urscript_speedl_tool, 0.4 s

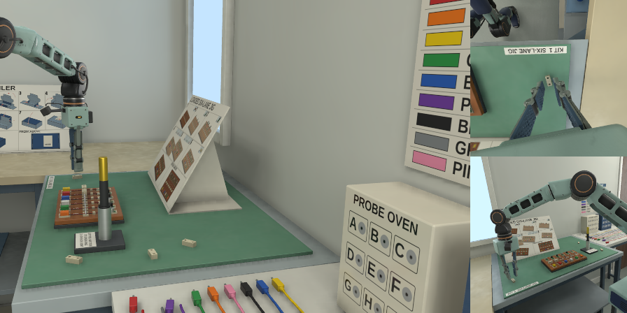R -485 319 1382, 0 100 0, -54 0 84, 24. Base. Camera 374, 1 20 98, 100 -3 0

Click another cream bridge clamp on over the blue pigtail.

speedl(in_tool([0.002, -0.001, 0.046, 0.00, 0.00, 0.00]), a=5)
rq_move(211)
set_base([0.000, 0.000, 0.000])
